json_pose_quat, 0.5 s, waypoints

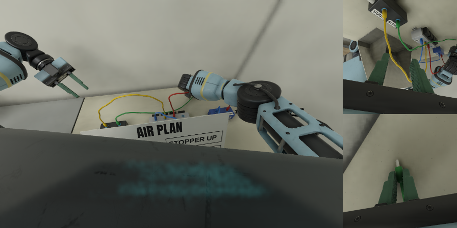R 639 -91 26, 47 -33 -82, -56 -83 1, 12. L 410 422 232, -26 -68 -68, 81 -54 23, 39. Base. Head 6 55. Camera 96 7 572, 56 6 -82, 10 -100 0
{"right": {"position": [0.639, -0.091, 0.026], "rotation": [0.094, 0.912, -0.280, 0.284], "gripper": 0.012}, "left": {"position": [0.410, 0.422, 0.232], "rotation": [0.275, 0.828, 0.394, -0.289], "gripper": 0.039}, "base": [0.000, 0.000, 0.000], "head": [0.097, 0.968]}

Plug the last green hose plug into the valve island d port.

{"right": {"position": [0.577, -0.056, 0.110], "rotation": [0.076, 0.952, -0.295, 0.002], "gripper": 0.000}}
